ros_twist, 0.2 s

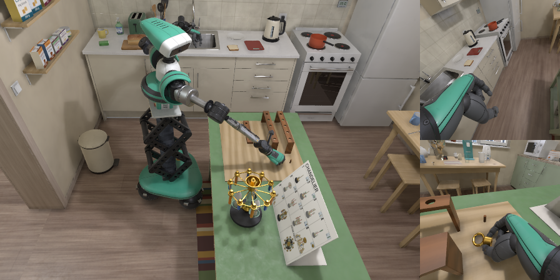R 593 -560 25, 40 32 -86, 61 -79 -2, 8, tips 15 30 124, 16 62 125, 6 44 70, -10 40 61, -21 40 55. L 327 404 380, 13 -23 -97, -87 -50 0, 16, tips 15 -25 124, 15 -69 126, 6 -43 74, -10 -40 66, -22 -39 59. Base. Camera -218 -1558 1278, 24 69 -68, 95 -29 4

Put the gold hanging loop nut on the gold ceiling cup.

right_twist: {linear: {x: 0.001, y: 0.000, z: 0.018}, angular: {x: 0.00, y: 0.00, z: 0.00}}
right_gripper: {position: 0.000}
right_thumb: {thumb_x: 0.000, thumb_y: 0.000, thumb_z: 0.000}
right_index: {index_x: 0.000, index_y: 0.000, index_z: 0.000}
right_middle: {middle_x: 0.000, middle_y: 0.001, middle_z: -0.013}
right_ring: {ring_x: 0.000, ring_y: 0.000, ring_z: -0.013}
right_little: {little_x: -0.002, little_y: -0.001, little_z: -0.008}
left_twist: {linear: {x: 0.000, y: 0.000, z: 0.000}, angular: {x: 0.00, y: 0.00, z: 0.00}}
left_gripper: {position: 0.016}
left_thumb: {thumb_x: 0.000, thumb_y: 0.000, thumb_z: 0.000}
left_index: {index_x: 0.000, index_y: 0.000, index_z: 0.000}
left_middle: {middle_x: 0.000, middle_y: 0.000, middle_z: 0.000}
left_ring: {ring_x: 0.000, ring_y: 0.000, ring_z: 0.000}
left_little: {little_x: 0.000, little_y: 0.000, little_z: 0.000}
cmd_vel: {linear: {x: 0.000, y: 0.000}, angular: {z: 0.00}}
